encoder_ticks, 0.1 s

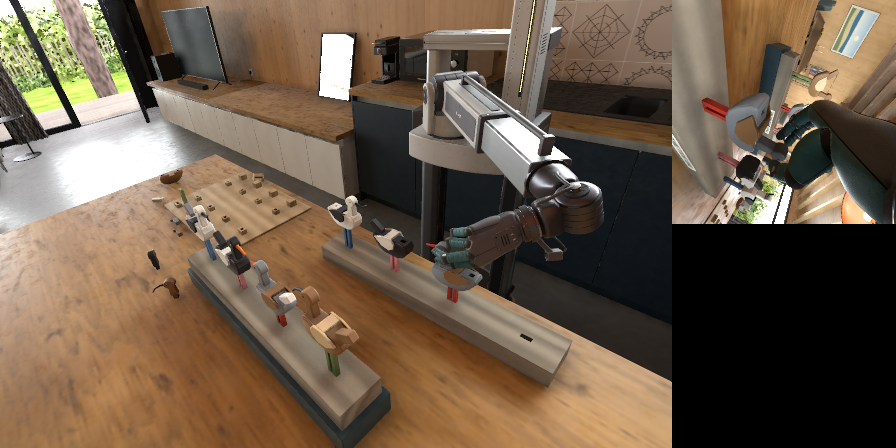R joints -44 88 212 -70 -95 17, 650 300 1085, -4 -92 -39, 100 -2 -5, 30, tips 15 25 122, 24 70 123, 6 70 123, -8 29 73, -18 31 65. Torso joints 709. Base. Camera 1189 559 1541, -58 -60 -54, -66 74 -11
1549,3047,212,1255,962,2237,30,15,25,122,24,70,123,6,70,123,-8,29,73,-18,31,65,709,0,0,2048

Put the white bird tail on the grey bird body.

1549,3047,212,1255,962,2237,31,15,25,122,24,70,123,6,70,123,-9,31,77,-18,32,71,709,0,0,2048
